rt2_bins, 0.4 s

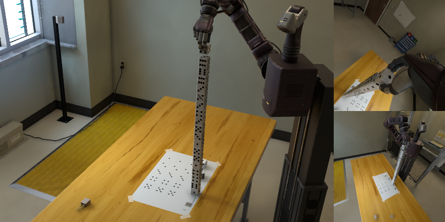R 388 -15 717, 0 -1 -100, 47 89 0, 33, tips 13 15 105, 20 61 106, 5 61 106, -8 36 46, -18 35 43. Base. Camera 661 1537 1261, -7 -88 -47, -100 7 2

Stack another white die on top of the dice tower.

0 128 129 127 128 128 128 199 128 128 128 128 128 128 128 128 128 128 128 128 128 128 128 128 128 128
